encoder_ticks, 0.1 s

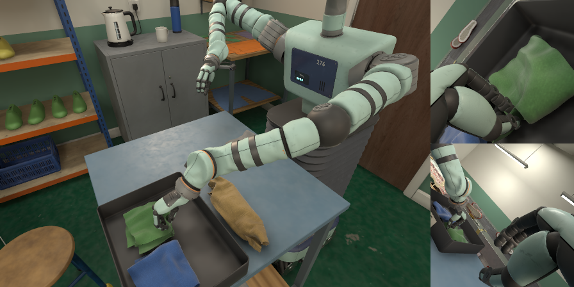R joints 127 104 -136 144 -24 -25 128, 438 -192 204, 47 36 -81, 63 50 59, 30, tips 13 18 104, 17 61 105, 3 61 105. L joints 93 30 -99 50 71 -42 77, 739 120 24, 14 0 -99, -99 0 -14, 0, tips 14 -28 104, 18 -40 105, 3 -40 105. Torso joints 200. Base. Camera 821 516 576, -41 -68 -60, -85 52 -1
3495,3228,496,3690,1778,1763,3502,30,13,18,104,17,61,105,3,61,105,3101,2390,920,2619,2856,1570,2928,0,14,-28,104,18,-40,105,3,-40,105,200,0,0,2048

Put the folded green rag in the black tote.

3494,3228,496,3690,1778,1764,3503,30,13,18,104,17,60,105,3,61,105,3097,2368,923,2581,2843,1586,2920,0,16,-55,92,15,-21,94,4,-33,100,200,0,0,2048
